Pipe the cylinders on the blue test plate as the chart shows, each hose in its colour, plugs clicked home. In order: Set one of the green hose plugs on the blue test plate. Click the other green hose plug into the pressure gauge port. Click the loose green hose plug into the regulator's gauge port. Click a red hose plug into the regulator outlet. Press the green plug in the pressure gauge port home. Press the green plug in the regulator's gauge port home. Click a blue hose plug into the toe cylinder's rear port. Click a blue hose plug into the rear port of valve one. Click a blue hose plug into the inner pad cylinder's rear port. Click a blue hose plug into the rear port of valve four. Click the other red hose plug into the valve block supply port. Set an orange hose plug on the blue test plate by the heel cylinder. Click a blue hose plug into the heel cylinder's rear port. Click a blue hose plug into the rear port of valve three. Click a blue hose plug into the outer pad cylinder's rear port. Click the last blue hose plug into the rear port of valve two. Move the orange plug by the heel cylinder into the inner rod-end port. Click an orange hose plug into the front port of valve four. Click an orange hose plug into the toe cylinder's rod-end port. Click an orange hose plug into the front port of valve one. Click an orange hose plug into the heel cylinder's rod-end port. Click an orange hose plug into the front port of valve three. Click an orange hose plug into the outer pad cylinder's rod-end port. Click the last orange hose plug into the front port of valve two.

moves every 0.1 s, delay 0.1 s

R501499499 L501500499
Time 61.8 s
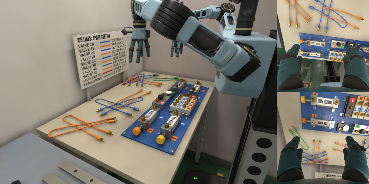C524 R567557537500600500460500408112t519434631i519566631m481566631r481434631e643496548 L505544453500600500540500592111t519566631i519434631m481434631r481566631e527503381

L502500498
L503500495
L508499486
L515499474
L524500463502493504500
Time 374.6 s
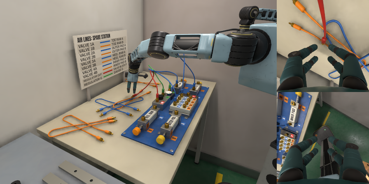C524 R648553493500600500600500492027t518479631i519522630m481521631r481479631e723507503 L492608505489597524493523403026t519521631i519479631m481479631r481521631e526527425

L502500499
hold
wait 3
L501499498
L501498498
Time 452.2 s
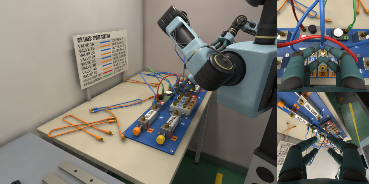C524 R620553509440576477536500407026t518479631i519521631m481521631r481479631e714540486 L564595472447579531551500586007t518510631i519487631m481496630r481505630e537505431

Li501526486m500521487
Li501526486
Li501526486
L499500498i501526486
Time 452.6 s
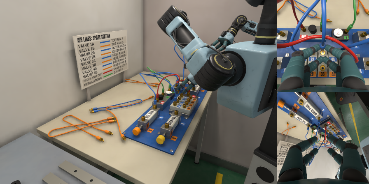C524 R620552509440576477536500407026t518479631i519521631m481521631r481479631e714540486 L565595472447579531551500586008t518511631i519487630m481496630r481506630e537505431

Li501526486
Li501526486
hold
hold
L502503498502500500500
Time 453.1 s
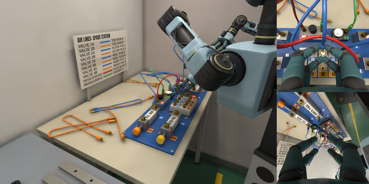C524 R620552509440576477536500407026t518479631i519521631m481521631r481479631e714540486 L564595471447579531551500586008t518511631i519487630m481496630r481506630e537505431

L505507497503500500500
L507511496505500501500
L507511496505500501500
L505509497
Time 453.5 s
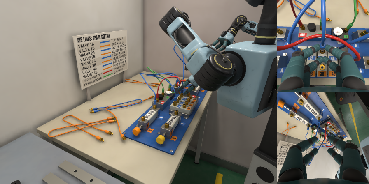C524 R620552509440576477536500407026t518479631i519521631m481521631r481479631e714540486 L566598471447578534550497586008t518511631i519487630m481496630r481506630e539506433

L502506498
L500505498
L500505498
L500506498
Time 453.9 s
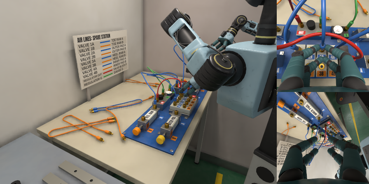C524 R620552509440576477536500407026t518479631i519521631m481521631r481479631e714540486 L567600471446577535550496586008t518511631i519487630m481496630r481506630e541508434

L500506499
hold
hold
Lt501482491i501530482m500525483r500475484
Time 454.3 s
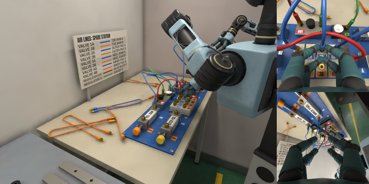C524 R620552509440576477536500407026t518479631i519521631m481521631r481479631e714540486 L567601471446576535551496586008t518511631i519487630m481496630r481506630e542509435

Lt501478489i501534478m500529479r500471480
Lt500475486i501538473m500533474r500467475
Lt500473483i501541468m500536469r500464470
L499502499t500469479i500545461m500540462r500460463
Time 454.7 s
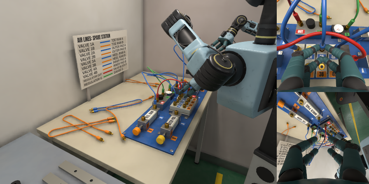C524 R620552509440576477536500407026t518479631i519521631m481521631r481479631e714540486 L567602471446576535551496586007t518510631i519487630m481496630r481505630e542509435

L499504499t500469480
L499506499
L499507499
L499508499
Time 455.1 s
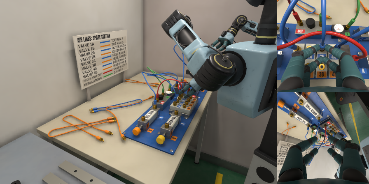C524 R620552509440576477536500407026t518479631i519521631m481521631r481479631e714540486 L567602471446576535551496586006t518510630i519487630m481496630r481505630e542509436

L499508499
L499509499
L498509499
L498509500t500469478i500544464
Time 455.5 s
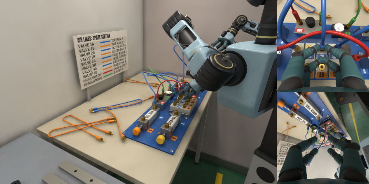C524 R621552509440576477536500407026t518479631i519521631m481521631r481479631e714540486 L567603471445576536551496586006t519510630i519488630m481496630r481505630e543510436

hold
L498503499
L499500499
L499499499
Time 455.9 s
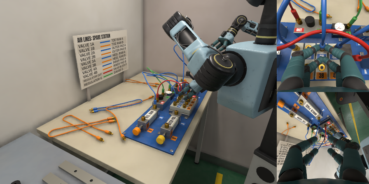C524 R620553509440576477536500407026t518479631i519521631m481521631r481479631e714540486 L567604471446576536551496586006t519510630i519487630m481496630r481505630e543511437

L499499499
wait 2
Lt500483491i500526486m500524484r500476485
Lt501500500i500500499m500501500r500501500
Lt500502500i500498500m500498500r500502500
